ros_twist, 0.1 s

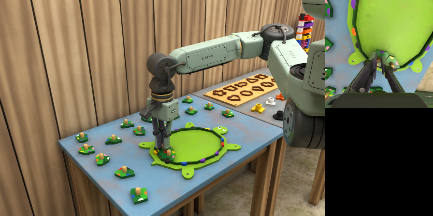R 616 91 41, 0 0 -100, -99 -15 0, 11. Base. Camera 28 551 497, 72 -56 -41, -63 -78 -3

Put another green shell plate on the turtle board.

twist: {linear: {x: 0.000, y: 0.000, z: 0.000}, angular: {x: 0.00, y: 0.00, z: 0.00}}
gripper: {position: 0.023}
cmd_vel: {linear: {x: 0.000, y: 0.000}, angular: {z: 0.00}}
